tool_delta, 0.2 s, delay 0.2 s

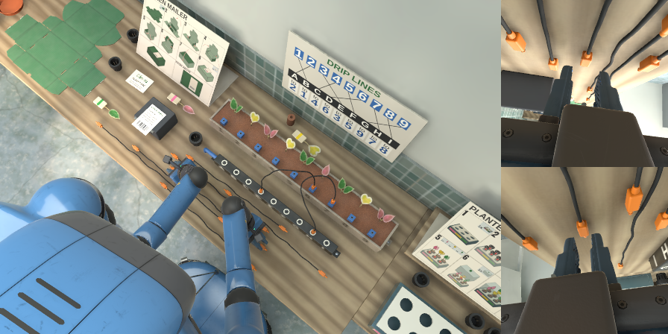R 36 1471 266, 41 84 -36, 66 1 76, 18. L -291 1471 551, -50 75 43, -66 0 -75, 29. Base. Camera 1510, 0 94 35, 100 0 0

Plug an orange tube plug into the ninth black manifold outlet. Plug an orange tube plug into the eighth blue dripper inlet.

R512501516500493500500 L513499515500493500489
